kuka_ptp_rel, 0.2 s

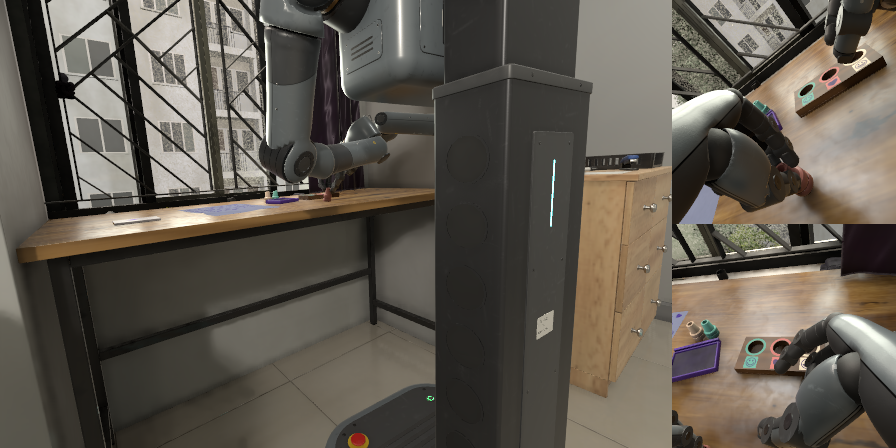R joints 18 51 -23 107 68 -53 50, 592 -169 854, -12 70 -70, 98 -2 -18, 28, tips 17 16 124, 26 77 125, 6 44 75, -13 40 66. L joints 27 4 -63 91 -28 -94 82, 518 -69 805, 27 9 -96, -92 -27 -28, 6, tips 17 -37 123, 24 -56 124, 6 -62 124, -14 -43 56. Torso joints 604. Base. Camera -379 471 854, 84 -52 -16, -53 -84 -5

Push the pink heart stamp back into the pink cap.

R: PTP_REL {A1 0.08, A2 -0.04, A3 -0.03, A4 -0.14, A5 0.06, A6 -0.01, A7 -0.07}
R: GRIP(28.5)
L: PTP_REL {A1 0.46, A2 -1.69, A3 4.70, A4 -0.61, A5 6.51, A6 -0.44, A7 -4.23}
L: GRIP(0.0)
